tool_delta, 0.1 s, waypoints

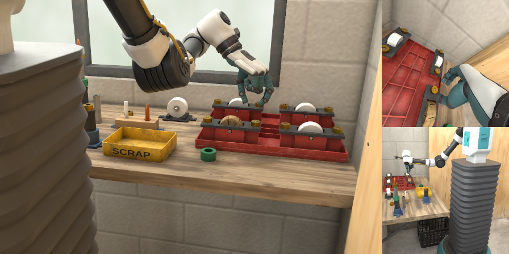R 174 266 977, 5 100 -3, 89 -5 -46, 32, tips 15 23 124, 24 70 125, 6 70 125, -10 40 66, -22 39 60. Base. Camera 406, 0 34 94, 100 -1 0

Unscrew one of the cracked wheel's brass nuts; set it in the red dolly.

R502504509505500508501t500500500i500500500m501500500r500500500l500500500 B501500500
